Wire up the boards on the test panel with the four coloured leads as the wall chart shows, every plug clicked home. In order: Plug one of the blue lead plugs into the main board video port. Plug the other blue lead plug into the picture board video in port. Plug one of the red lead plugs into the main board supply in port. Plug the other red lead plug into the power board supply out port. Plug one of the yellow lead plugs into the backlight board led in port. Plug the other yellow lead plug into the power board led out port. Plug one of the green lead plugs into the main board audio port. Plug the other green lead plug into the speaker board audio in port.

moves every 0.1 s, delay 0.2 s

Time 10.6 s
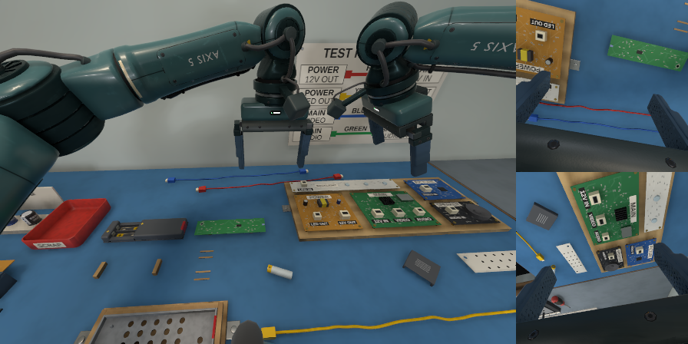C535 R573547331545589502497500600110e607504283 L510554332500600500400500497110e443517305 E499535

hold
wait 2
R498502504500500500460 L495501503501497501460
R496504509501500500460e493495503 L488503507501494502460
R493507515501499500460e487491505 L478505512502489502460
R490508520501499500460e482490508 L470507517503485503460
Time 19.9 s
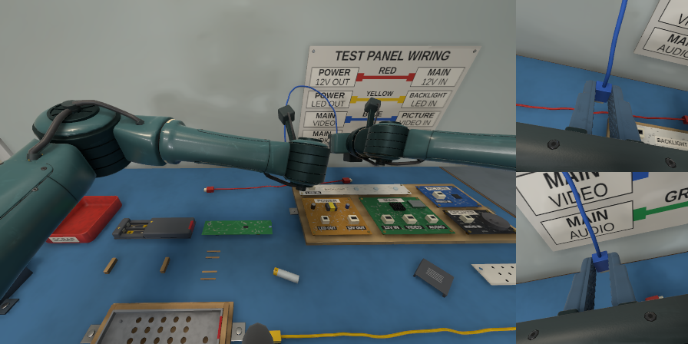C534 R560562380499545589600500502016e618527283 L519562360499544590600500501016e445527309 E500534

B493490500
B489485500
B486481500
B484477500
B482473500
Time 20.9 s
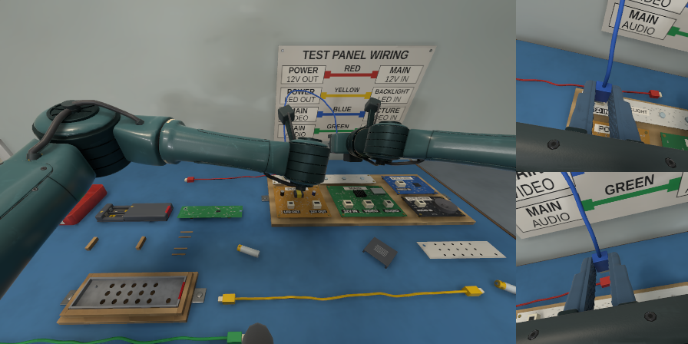C534 R560562380499546589600500502016e616527284 L519562360499544590600500501016e443527311 E500534

B474463499
B475463500
B475464500
B476465500
B478468499
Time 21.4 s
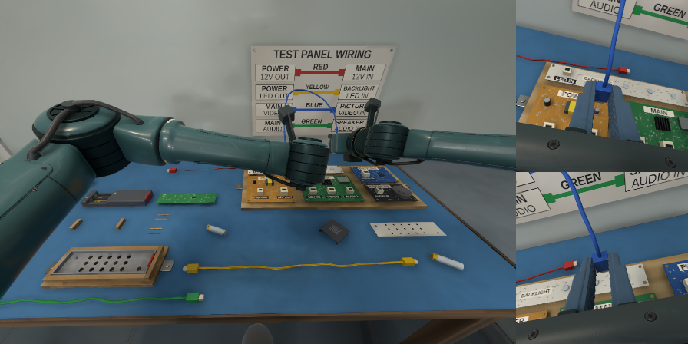C534 R560562380499546589600500502016e616527284 L519562360499544590600500501016e443527311 E500534

B480470499
B481473500
B483477500
B486480500
B490484500
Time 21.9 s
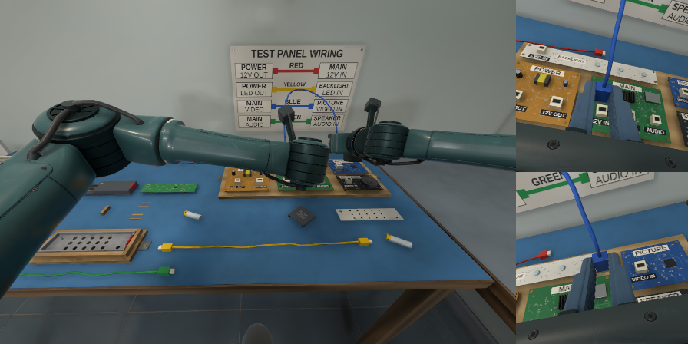C534 R560562380499545589600500502016e616527284 L519562360499544590600500501016e444527310 E500534

B493489500
B495494500
hold
hold
hold
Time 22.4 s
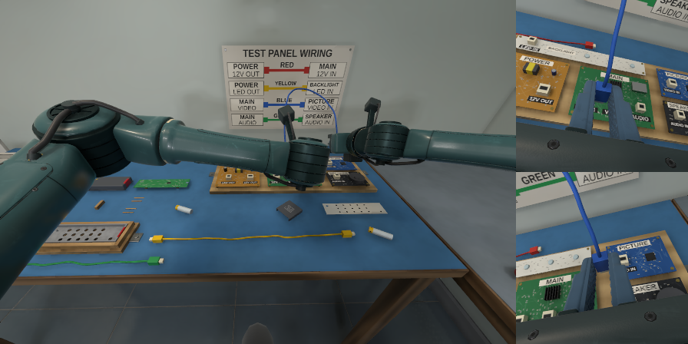C534 R560562380499545589600500502016e618527283 L519562360499544590600500501016e445527310 E500534

hold
hold
hold
hold
R501507500 L501505501
R503517501 L503511501
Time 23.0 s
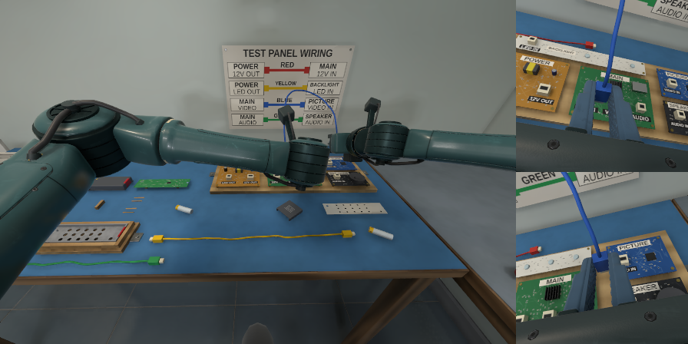C534 R560562380499546589600500502016e618527283 L519562360499544590600500501016e445527309 E500534

R506529502 L505519503501500500500
R508535503501500500500 L505524503
R507530502e500512502 L504521503
R504521501 L503514502
R501509501 L502506501
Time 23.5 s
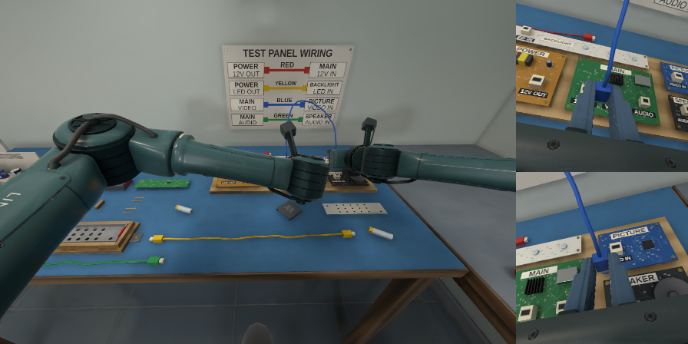C534 R563575381499545589600500501016e619533283 L521571361499543590600500501016e447532310 E500534

L501502500
R500500500
hold
hold
hold
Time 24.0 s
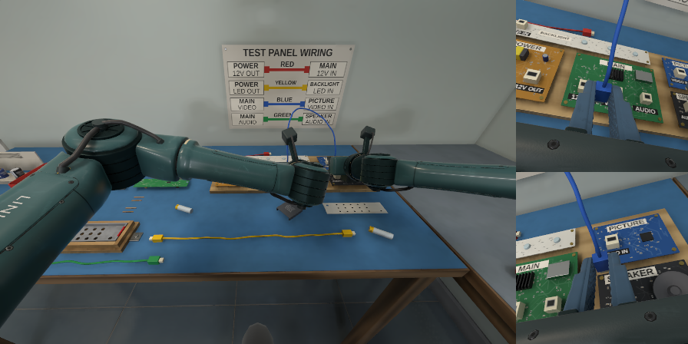C534 R564579381499545589600500501016e619534284 L522573362499543590600500501016e449534310 E500534

hold
R503500510
R506500521
R507500529500501500500
R507500531
